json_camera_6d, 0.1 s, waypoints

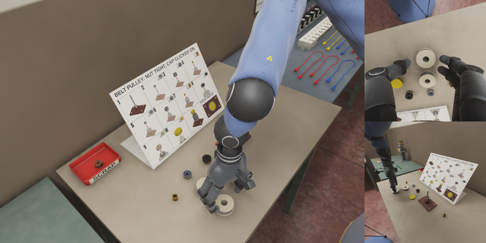R 124 212 760, 6 73 68, -86 39 -34, 67, tips 0 -45 177, 15 44 178, -15 44 179. Base. Camera 743, -7 -74 -67
{"arm": {"position": [0.124, 0.212, 0.760], "rotation": [0.513, 0.559, -0.651, -0.856, 0.387, -0.343], "gripper": 0.067, "thumb": [0.000, -0.045, 0.177], "index": [0.015, 0.044, 0.178], "middle": [-0.015, 0.044, 0.179]}, "base": [0.000, 0.000, 0.000]}

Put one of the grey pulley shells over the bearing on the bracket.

{"arm": {"position": [0.125, 0.231, 0.778], "rotation": [0.517, 0.562, -0.645, -0.854, 0.391, -0.344], "gripper": 0.067, "thumb": [0.000, -0.046, 0.177], "index": [0.015, 0.044, 0.178], "middle": [-0.015, 0.044, 0.179]}, "base": [0.000, 0.000, 0.000]}
